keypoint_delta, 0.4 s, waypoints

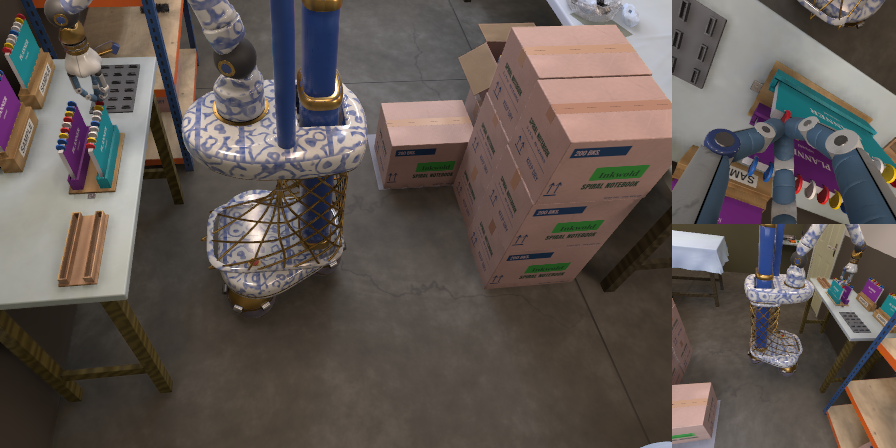R -607 972 1130, 1 100 1, 13 1 -99, 1, tips 0 -8 147, 8 4 148, -7 4 148. Base. Camera 1915, 4 80 59, 100 -6 0

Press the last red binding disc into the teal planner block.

R500507500500500495499499504t500505497i493496496m507496496 B500500500
